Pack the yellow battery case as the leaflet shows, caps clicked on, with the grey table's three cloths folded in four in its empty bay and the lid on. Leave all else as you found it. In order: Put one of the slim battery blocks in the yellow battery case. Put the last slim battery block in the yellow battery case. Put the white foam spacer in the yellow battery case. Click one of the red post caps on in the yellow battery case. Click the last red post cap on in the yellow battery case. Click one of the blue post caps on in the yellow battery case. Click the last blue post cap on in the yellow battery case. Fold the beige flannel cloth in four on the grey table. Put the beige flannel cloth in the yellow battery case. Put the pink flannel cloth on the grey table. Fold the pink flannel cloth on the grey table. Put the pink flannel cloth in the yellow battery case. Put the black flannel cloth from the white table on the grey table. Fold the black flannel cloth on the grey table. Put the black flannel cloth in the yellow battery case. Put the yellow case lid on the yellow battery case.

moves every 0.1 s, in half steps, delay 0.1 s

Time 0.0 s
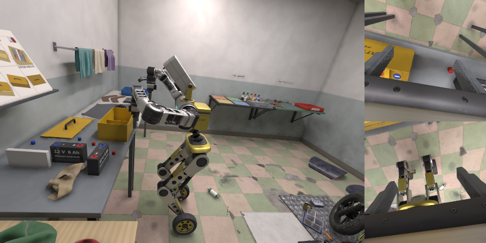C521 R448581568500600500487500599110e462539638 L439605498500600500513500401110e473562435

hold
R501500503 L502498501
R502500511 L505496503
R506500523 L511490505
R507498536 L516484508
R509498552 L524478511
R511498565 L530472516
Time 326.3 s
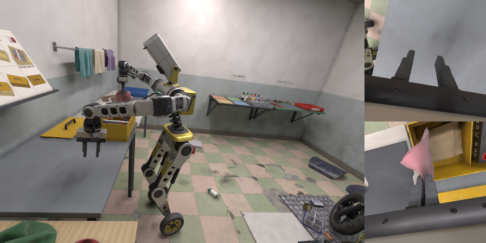C521 R392578583500600500509500400003e421549643 L410614413491600497405491469039e485544411

R495524521
R498528513
R497532508
R499532502
R502530497
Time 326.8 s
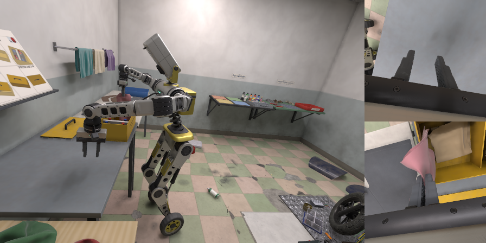C521 R391585588500600500509500400003e426553646 L410614413491600497405491469039e485544411

R501526491
R502516479
R503506471
R503504466
R503504466
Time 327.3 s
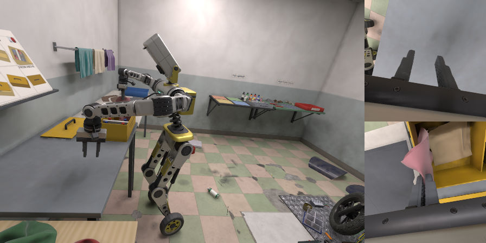C521 R391591583500600500509500400003e425553645 L410614413491600497405491469039e485544411

R503502463
R503502463
R503504466
R503508466e477482480
R504514469
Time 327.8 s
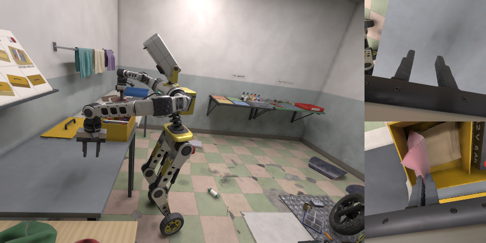C521 R392592574500600500509500400003e417549640 L410614413491600497405491469039e485544411

R503516471
R502520472
R502522472
R502522472
R503522473
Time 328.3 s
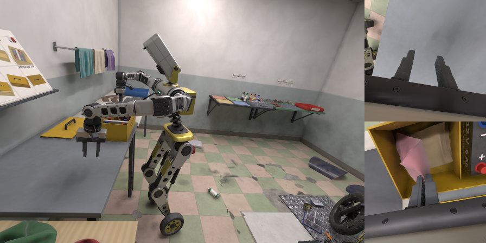C521 R393597565500600500509500400003e411546635 L410614413491600497405491469039e485544411

R502524475
R502526475
R502526475
R501526477
R501526477
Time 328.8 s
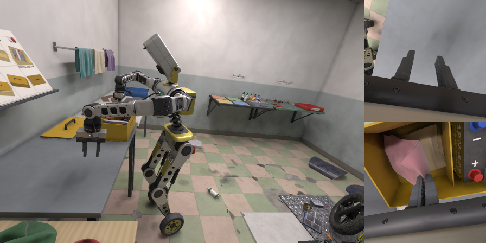C521 R394604558500600500509500400003e406546629 L410614413491600497405491469039e485544411

R503526478
R503526478
R503526478
R501524477
R502522479
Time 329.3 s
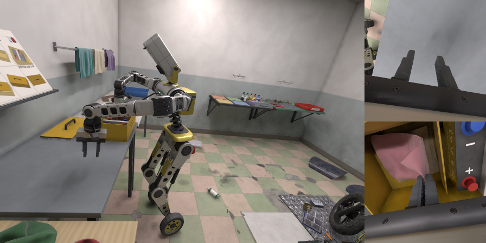C521 R394611552500600500509500400003e401547623 L410614413491600497405491469039e485544411

R502520482e487500479
R502518487e491494482
R501514488e493500486 Le500498500
R501510491
R500506493
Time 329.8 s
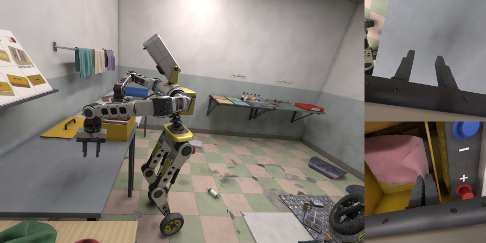C521 R394617547500600500509500400003e397547618 L410614413492600497406491469039e485544411

R501504496
hold
hold
hold
R501500503
R499502504500502500500
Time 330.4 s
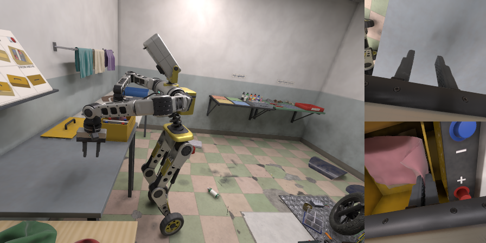C521 R395618546500600500509500400003e397547617 L410614413491600497405491469039e485544411

R500502507
R501504513501504498500
R503506517501504498500
R504506519500504500500
R503506524500506500500
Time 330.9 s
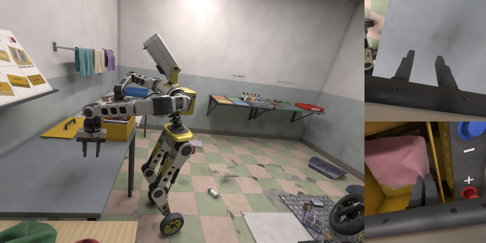C521 R395619549500600500507500400003e398548619 L410614413491600497405491469039e485544411

R501506527500506500500
R503508528500506500500
R504508529502506501500
R503508528502506501500
R503508528500506500500
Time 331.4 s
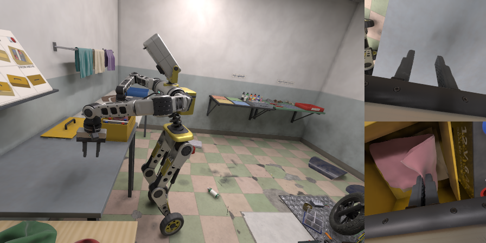C521 R396621557500600500501500400003e403550626 L410614413491600497405491469039e485544411

R503510528
R503512528500504500500
R504514527500506500500
R505518525
R504520522500502500500
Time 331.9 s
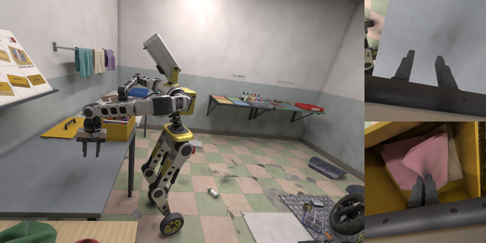C521 R397624565500600500497500400003e409552633 L410614413491600497405491469039e485544411

R504518519500504500500
R503518517
R503518514
R501514510
R502510508
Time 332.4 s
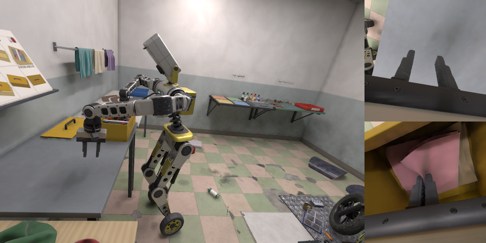C521 R398629569500600500495500400003e413554637 L410614413491600497405491469039e485544411

R501508506
R501506503
R499502502
hold
hold
R502500501
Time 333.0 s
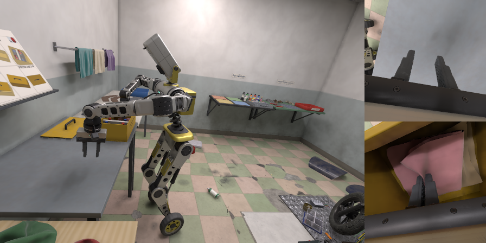C521 R398631570500600500495500400003e414555638 L410614413491600497405491469039e485544411

R503500502500500500512
R504502505
R504502505500500500525
R503500502
R502500501500500500514
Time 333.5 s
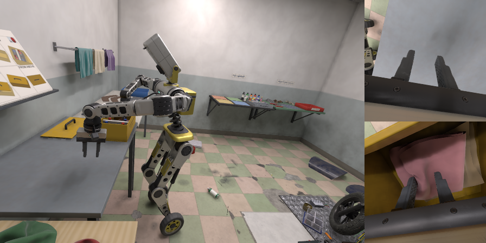C521 R399631571500600500495500400034e415555639 L410614413491600497405491469039e485544411

R500500500
hold
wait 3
R500496500
R501492498
R501484498
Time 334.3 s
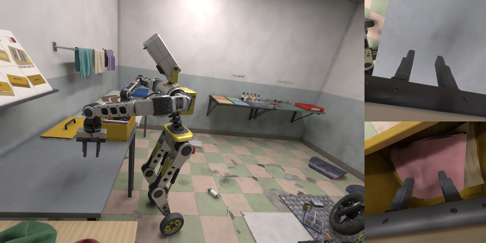C521 R399631571500600500495500400048e415555639 L410614413491600497405491469039e485544411

R501478498
R501470498
R501462498
R504454498500496500500
R508450496500494500500
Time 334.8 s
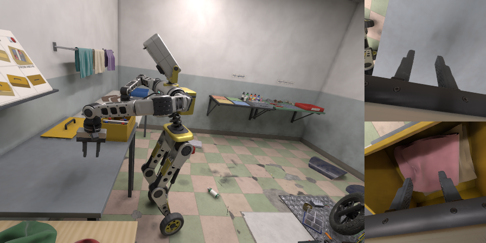C521 R399624571500600500495500400048e416554640 L410614413491600497405491469039e485544411

R511448495501494498500
R511448495501494498500
R509452494500494500500
R508460496500494500500
R507468497
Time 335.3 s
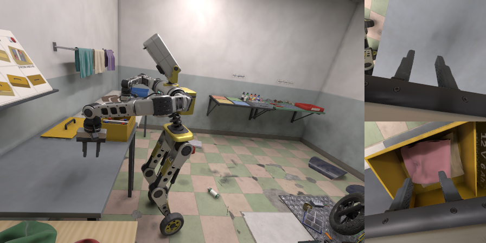C521 R402609569500600500501500400048e417552640 L410614413491600497405491469039e485544411

R505476496500496500500
R504484498
R501490498
hold
R500500500
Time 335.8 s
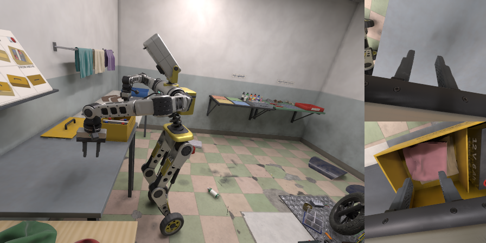C521 R403603569500600500504500400048e416551640 L410614413491600497405491469039e485544411

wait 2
R498500503
R496498507
R494496513502502501500
R492494519501504503500
R486494524501504503500
